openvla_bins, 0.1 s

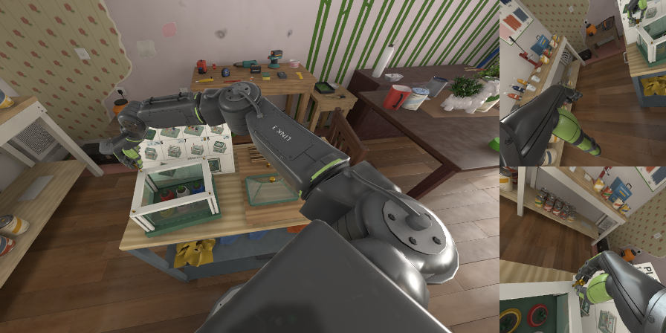R -402 -7 591, 1 67 74, -97 -18 17, 7, tips 15 36 124, 24 58 125, 6 58 125, -10 42 59, -22 40 54. L -492 295 110, 0 67 74, 63 58 -53, 96, tips 15 12 123, 21 -106 124, 4 -106 125, -13 -107 122, -28 -104 102. Base. Head -39 48. Camera 625, 0 -67 -74

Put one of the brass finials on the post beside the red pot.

128 129 129 128 129 127 0 128 128 128 128 128 128 128 128 128 128 128 128 128 128 128 128 128 128 128 128 128 255 128 128 128 128 128 128 128 128 128 128 128 128 128 128 128 128 128 128 128 128
